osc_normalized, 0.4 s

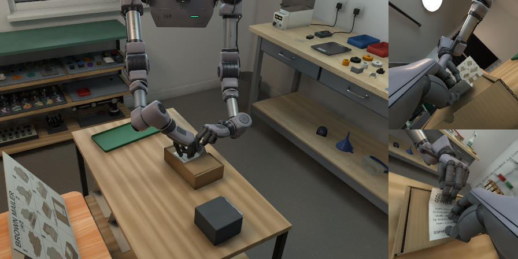R 587 -17 862, 0 5 -100, 9 99 5, 15, tips 15 32 124, 22 62 125, 5 62 125, -11 40 66, -27 38 60. L 546 37 866, 41 -65 -64, -28 58 -77, 0, tips 15 -42 123, 21 -53 124, 5 -53 124, -12 -43 56, -28 -40 51. Base. Camera 1758 -142 1742, -83 11 -54, 10 99 4

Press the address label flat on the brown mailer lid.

[-0.003, 0.003, -0.052, 0.000, 0.000, 0.000, 0.69, 0.000, 0.000, 0.000, 0.000, 0.000, 0.000, 0.000, 0.000, 0.000, 0.000, 0.000, 0.000, 0.000, 0.000, 0.000, 0.000, 0.000, 0.000, 0.000, 0.000, 0.000, 1.00, 0.000, 0.000, 0.000, 0.000, 0.000, 0.000, 0.000, 0.000, 0.000, 0.000, 0.000, 0.000, 0.000, 0.000, 0.000, 0.000, 0.000, 0.000]
